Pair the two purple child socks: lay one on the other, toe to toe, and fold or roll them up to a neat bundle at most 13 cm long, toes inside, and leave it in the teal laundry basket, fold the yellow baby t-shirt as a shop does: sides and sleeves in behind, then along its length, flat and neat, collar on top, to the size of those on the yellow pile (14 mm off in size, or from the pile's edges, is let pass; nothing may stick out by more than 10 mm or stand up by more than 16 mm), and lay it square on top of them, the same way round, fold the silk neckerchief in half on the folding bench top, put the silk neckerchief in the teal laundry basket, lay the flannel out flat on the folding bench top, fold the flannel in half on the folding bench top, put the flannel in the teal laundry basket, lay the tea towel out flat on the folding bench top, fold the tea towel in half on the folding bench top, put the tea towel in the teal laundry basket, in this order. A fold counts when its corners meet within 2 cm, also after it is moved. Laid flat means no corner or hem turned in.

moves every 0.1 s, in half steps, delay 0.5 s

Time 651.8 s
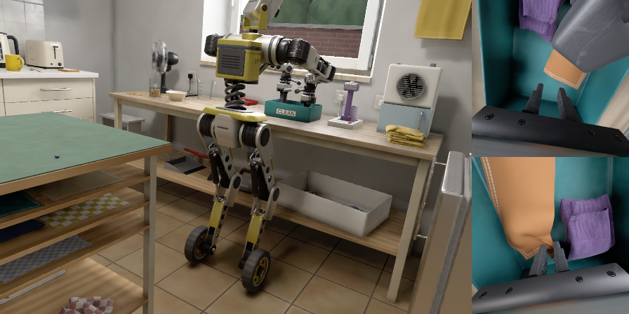C516 R611581768500600500554500584014e613513697 L579568794500600500446500416029e512505767

hold
hold
hold
hold
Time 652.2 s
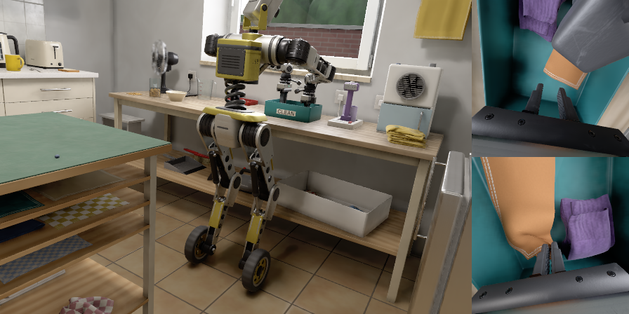C516 R611581768500600500554500584006e613513697 L579568794500600500446500416029e512505767

R500502500500500500508
hold
R500502500500500500490
hold
hold
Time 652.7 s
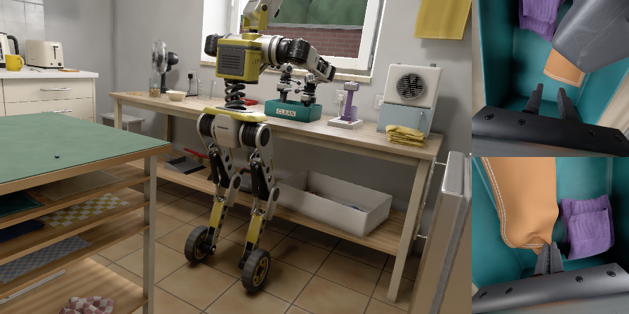C516 R611580768500600500554500584003e613513697 L579568794500600500446500416029e512505767

hold
hold
hold
R500494500e504490499
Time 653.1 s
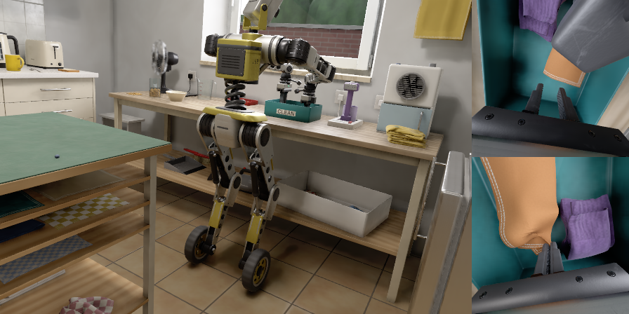C516 R611580768500600500554500584003e613513697 L579568794500600500446500416029e512505767

R497486500
R494476502
R493468504
R493464504
R494466502
R494468502
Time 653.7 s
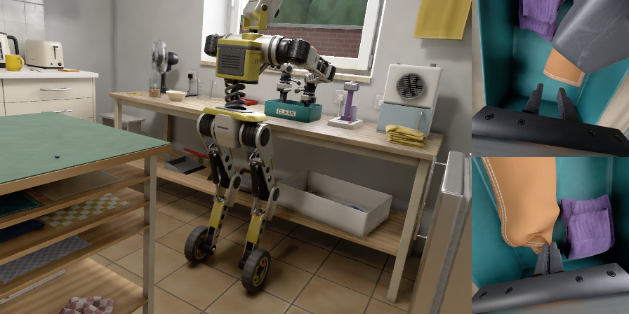C516 R611579768500600500554500584002e614511697 L579568794500600500446500416029e512505767

R494472502
R496478501
R497486503
R498492501
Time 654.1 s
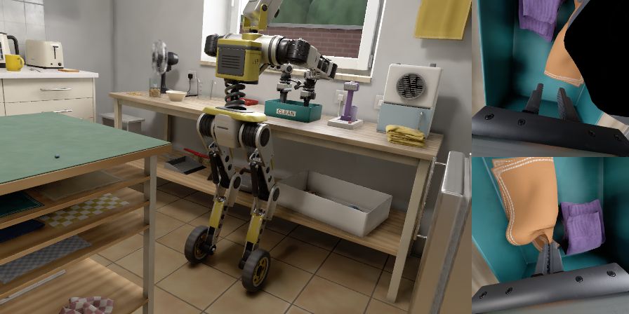C516 R609573768500600500554500584002e615508697 L579568794500600500446500416029e512505767

hold
hold
hold
hold
